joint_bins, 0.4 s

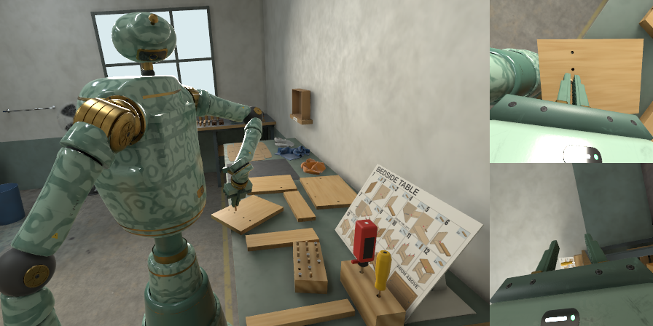R joints -20 46 -58 57 -62 -106 118, 167 -503 829, 97 -26 -1, -1 1 -100, 50. L joints 73 39 -125 122 94 -96 70, 200 245 898, -26 33 -91, 79 61 0, 6. Torso joints 461. Base. Camera 448 -790 1443, -17 93 -32, 98 16 -7

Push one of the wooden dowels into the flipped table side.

128 128 128 128 128 128 128 116 125 135 126 129 120 130 124 1 128 128 128 128
